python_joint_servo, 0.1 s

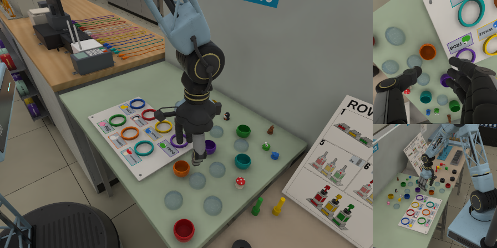R joints 33 35 16 117 -15 30 -81, 603 -184 80, 1 3 -100, 26 97 3, 62, tips 0 -44 176, 30 41 178, 0 41 178, -30 41 178. Torso joints 531. Base. Camera 381 -567 548, 35 67 -65, 90 -44 2
arm.servo_j([0.570, 0.613, 0.280, 2.047, -0.265, 0.518, -1.418])
arm.gripper.move(0.062)
arm.move_thumb(0.000, -0.044, 0.176)
arm.move_index(0.030, 0.041, 0.178)
arm.move_middle(0.000, 0.041, 0.178)
arm.move_ring(-0.030, 0.041, 0.178)
torso.move(0.531)
base.move(0.000, 0.000, 0.000)

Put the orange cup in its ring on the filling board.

arm.servo_j([0.505, 0.595, 0.195, 2.060, -0.170, 0.495, -1.173])
